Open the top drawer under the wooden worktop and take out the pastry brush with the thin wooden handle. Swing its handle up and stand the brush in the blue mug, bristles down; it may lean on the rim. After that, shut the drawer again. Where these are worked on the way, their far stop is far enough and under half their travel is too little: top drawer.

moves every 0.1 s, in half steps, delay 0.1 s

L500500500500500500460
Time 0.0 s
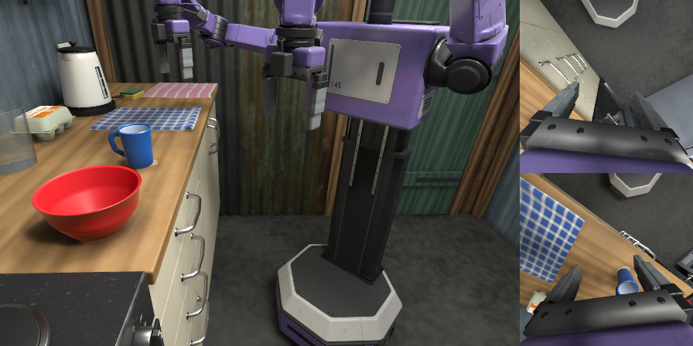C529 R444543462500600500574500432094e462520537 L515549390500600500574500432094e590467414

L496506502501498503460
L489518507502494508460
L475542515508488519480
L458570524512480531500
L442592530515472542500
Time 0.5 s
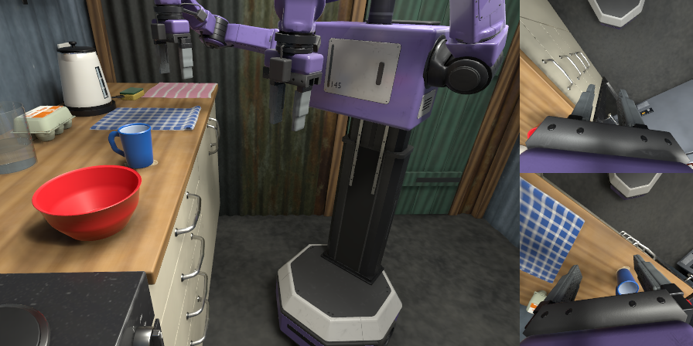C529 R444543462500600500574500432094e462520537 L511554392492600503577508436041e590468413

L432606536517466550500
L425614539518462555500
L423614538519460561500
L423614538519460561500
L424614536521460562500
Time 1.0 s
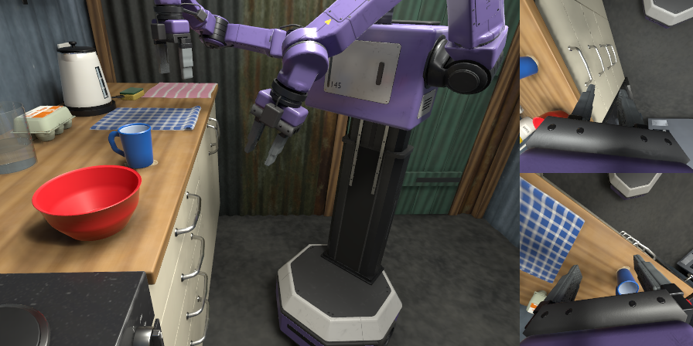C529 R444543462500600500574500432094e462520537 L497576400457590509580543459041e585474406

L424614536519460561500
L426614535519458561500
L427612533520458559500
L429610532519460558500e459688410
L429602525517464553500
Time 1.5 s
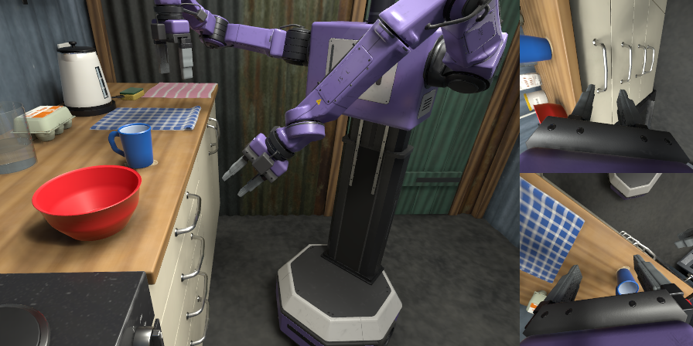C529 R444543462500600500574500432094e462520538 L484596406427568505567573484041e578492390

L428592522514470543500
L426578514511478532500
L427566509508486521500
L430554504504492512500
L434544500
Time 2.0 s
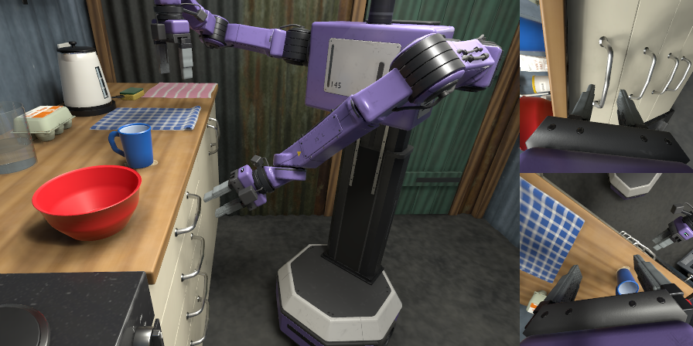C529 R444543462500600500574500432094e462520538 L468614410412548497548588501041e568527385

L444532499
L459522499
L473514498
hold
hold
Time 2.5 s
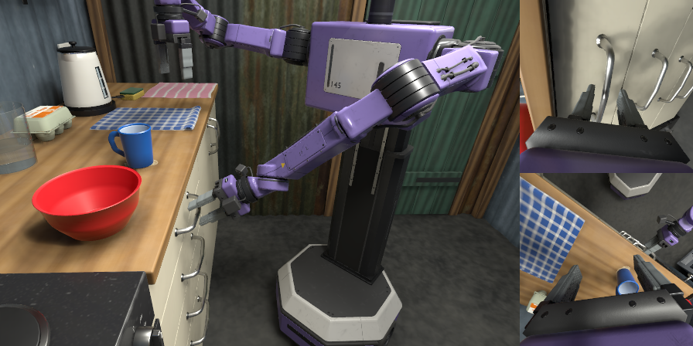C529 R444543462500600500574500432094e462520537 L460618410412547496547588502041e565534389

hold
hold
L500500500500500500460
L500500500500500500460
L500500500500500500473
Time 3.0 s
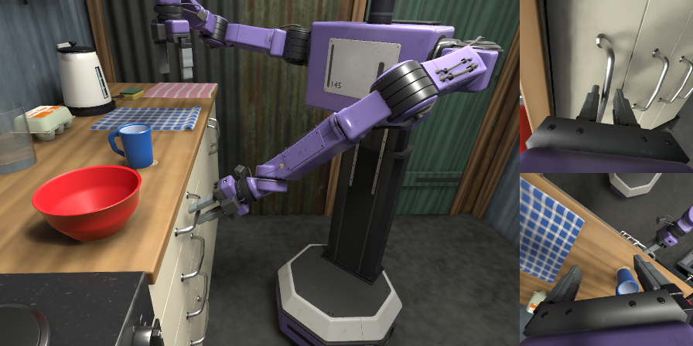C529 R444543462500600500574500432094e462520538 L459618410412547496547588502011e565534390

hold
L504504500
L509504501
L522502502
L552502503
L587500506
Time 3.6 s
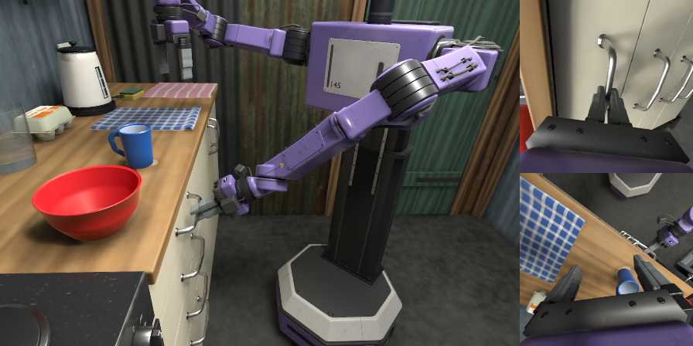C529 R443543462500600500574500432094e462520538 L460618410412547496547588501011e565534389

L626500508
L651500509
L655500509
L649500508
L646500509
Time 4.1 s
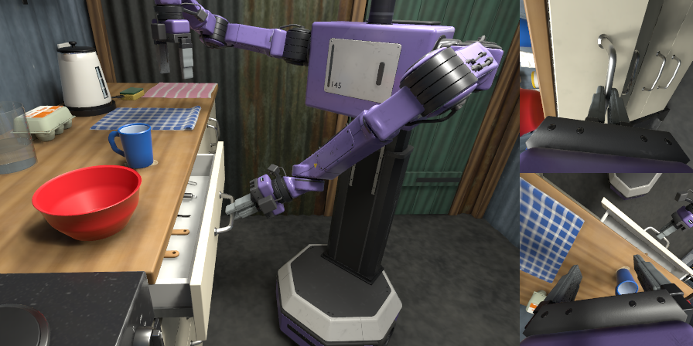C529 R444543462500600500574500432094e462520537 L487618411412547496547588501011e576527378

L649500508
L654500508
L655500509
L655500509
L652500507
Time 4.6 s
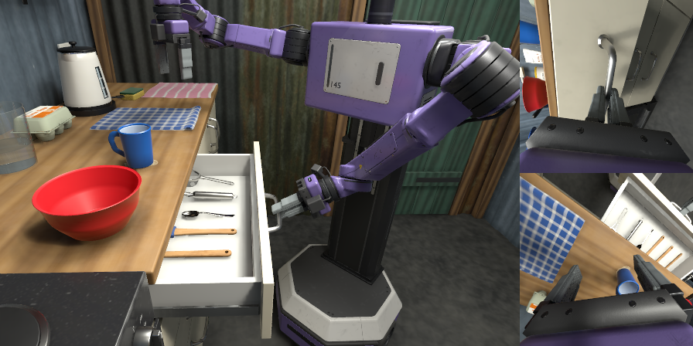C529 R444543462500600500574500432094e462520538 L514618412412547496547588501011e586525371

L649500508
L639500506
L614500505
L581500505
L546500502
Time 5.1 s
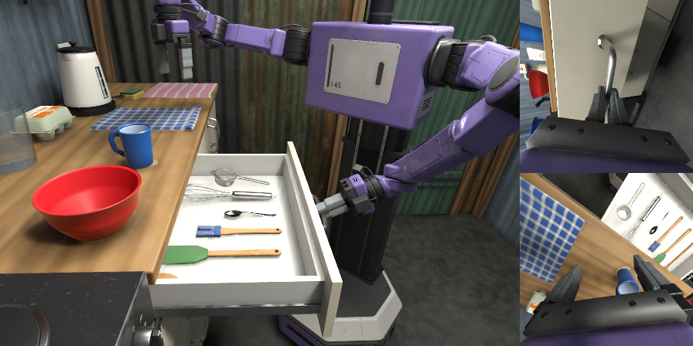C529 R444543462500600500574500432094e462520537 L542618413412547497547588501011e603526364

R500500500
L509500501
hold
hold
R504500498500498500460
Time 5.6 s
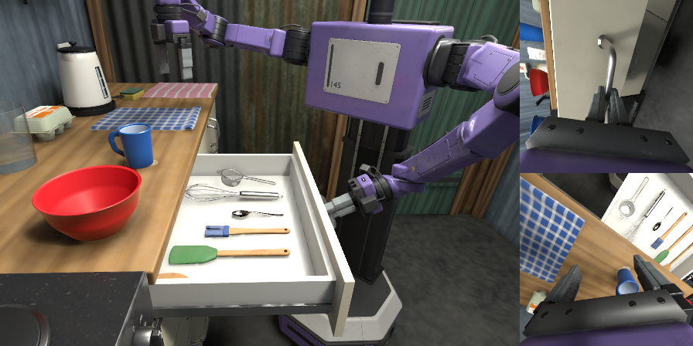C529 R444543462500600500574500432094e462520538 L544618413412547497547588501011e604527364

R510506492502494501460
R519518484502484501460
R537538469505468503484
R556556454507452504500
R568568441509438505500
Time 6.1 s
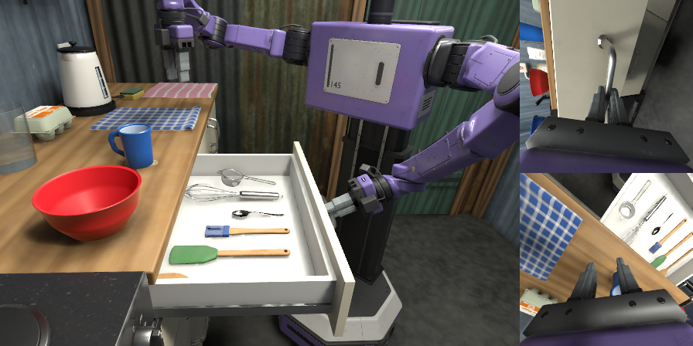C529 R447547459499600502580502440038e461521536 L544618413412547497547588501011e604527364

R574576435511430504500
R574576435511426504500
R571576436511426504500
R570572437511424504500
R568570438510424506500
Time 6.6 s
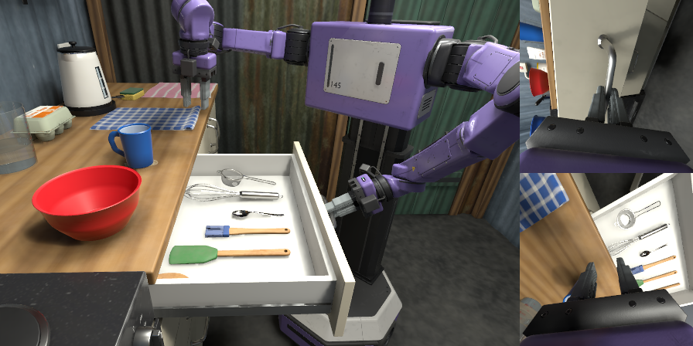C529 R460561446494599508598508483038e459524526 L544618413412547496547588501011e604527364

R567568440510424506500
R564568440510424506500
R563566442511424504500
R563566442511424504500
R563566442511426504500
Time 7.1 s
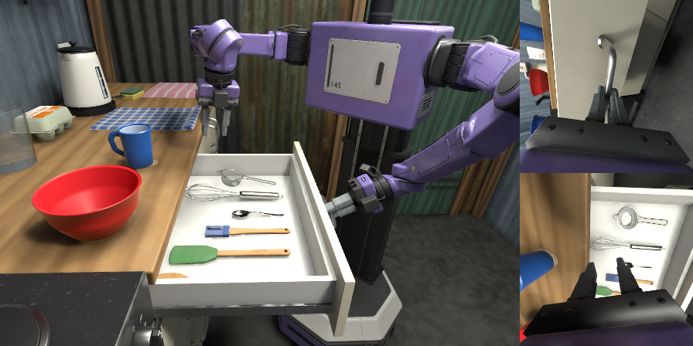C529 R474576433484598510591510540038e459526508 L544618413412547496547588501011e604527364

R564566440510426506500
R564568440510424506500
R565568439510424506500
R566570437510424506500
R567570435511424504500
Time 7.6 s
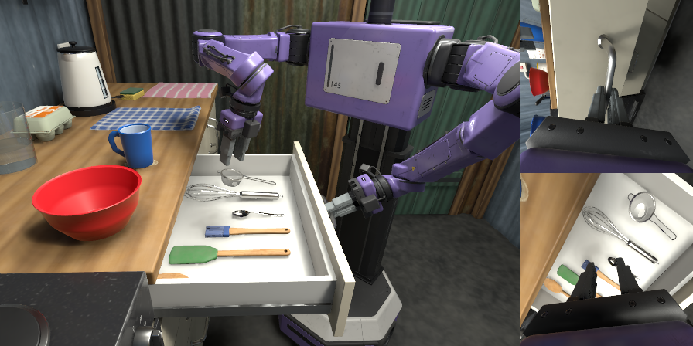C529 R484588422477597508564509577038e462528496 L544618413412547496547588501011e604527364

R571574433511424504500
R573576429511426504500
R574578428509428505500
R573574429509432505500
R560562443507444504500
